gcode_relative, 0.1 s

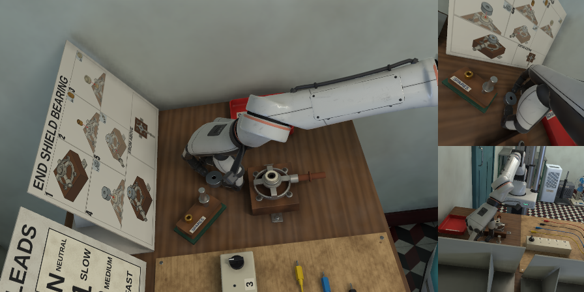R 911 -24 2, 3 -1 -100, 88 -48 3, 23, tips 24 37 154, 24 97 156, 9 64 89, -14 61 79, -31 59 72. Base. Camera 736 563 835, 16 -63 -76, -99 -8 -14

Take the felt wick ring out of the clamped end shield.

G91 G1 X-1.6 Y0.6 Z8.2 A0.0 B0.0 C0.0 S24.7
M100 (middle) 0.0 -0.5 3.5
M100 (ring) 0.4 -0.7 2.0
M100 (little) -0.6 -0.8 1.4
